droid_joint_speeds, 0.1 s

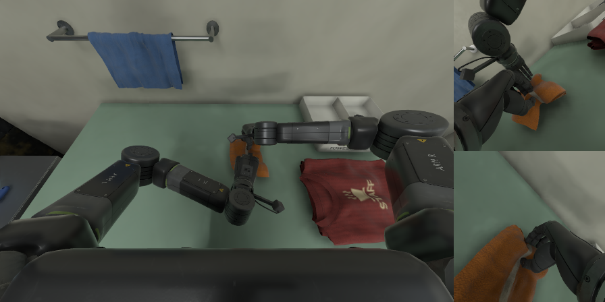R joints 80 35 -105 107 33 -62 82, 490 -90 23, 3 -1 -100, 99 16 3, 38, tips 14 19 124, 21 71 126, 4 73 126, -13 71 122, -28 73 109. L joints 58 8 -106 118 -15 -100 94, 352 -92 52, 47 -12 -88, -85 22 -48, 6, tips 17 -41 122, 21 -63 126, 4 -62 126, -12 -56 122, -27 -57 109. Torso joints 296. Base. Head 0 54. Camera 82 -1 574, 55 0 -84, 0 -100 0

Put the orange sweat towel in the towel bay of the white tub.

[-0.01, -0.03, 0.02, -0.04, 0.01, -0.01, 0.02, 0.49, 0.002, -0.010, 0.002, 0.000, 0.011, 0.003, 0.001, 0.010, 0.003, 0.000, 0.017, 0.000, 0.000, 0.012, 0.000, 0.00, 0.00, 0.00, 0.00, 0.00, 0.00, 0.00, 1.00, 0.000, 0.000, 0.000, 0.000, 0.000, 0.000, 0.000, 0.000, 0.000, 0.000, 0.000, 0.000, 0.000, 0.000, 0.000, 0.000, 0.000, 0.000, 0.00, 0.00, 0.00]
